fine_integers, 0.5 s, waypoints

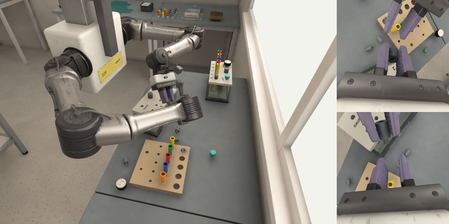R 459 -159 179, -45 54 -71, 76 65 1, 24. L 416 -115 203, 46 -53 -71, -62 -77 17, 18. Base. Camera 636 -747 739, -24 70 -67, 94 33 1
45920,-15925,17895,-10003,-21812,-4244,2393,41550,-11468,20254,24682,-7750,9010,1768,0,0,0

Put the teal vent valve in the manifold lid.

52915,-17143,14879,-6464,-25849,-4361,4097,36447,-11379,18745,28271,-7718,3998,30,-3,20,-1
